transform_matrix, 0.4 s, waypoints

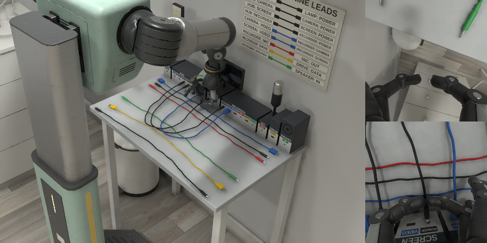R 552 12 32, -17 10 -98, 9 99 8, 0, tips 0 -10 129, 23 78 145, 0 7 131, -23 78 145. L 409 372 61, 6 21 -98, -98 -18 -10, 14, tips 0 17 129, 23 -103 129, 0 -15 131, -23 -102 130. Base. Camera -669 -1021 1156, 58 54 -61, 70 -72 2
right matrix: -0.982 0.088 -0.166 0.552 0.073 0.993 0.098 0.012 0.173 0.084 -0.981 0.032; gripper: 0.000; thumb: 0.000 -0.010 0.129; index: 0.023 0.078 0.145; middle: 0.000 0.007 0.131; ring: -0.023 0.078 0.145
left matrix: 0.198 -0.978 0.059 0.409 -0.960 -0.181 0.212 0.372 -0.197 -0.098 -0.975 0.061; gripper: 0.014; thumb: 0.000 0.017 0.129; index: 0.023 -0.103 0.129; middle: 0.000 -0.015 0.131; ring: -0.023 -0.102 0.130
base: 0.000 0.000 0.000

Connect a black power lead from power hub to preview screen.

right matrix: -0.982 0.092 -0.166 0.557 0.076 0.992 0.098 0.012 0.173 0.084 -0.981 0.030; thumb: 0.000 -0.004 0.126; index: 0.023 0.077 0.145; middle: 0.000 -0.004 0.124
left matrix: 0.198 -0.978 0.059 0.408 -0.960 -0.181 0.212 0.372 -0.197 -0.098 -0.975 0.061; thumb: 0.000 0.016 0.129; ring: -0.023 -0.103 0.129
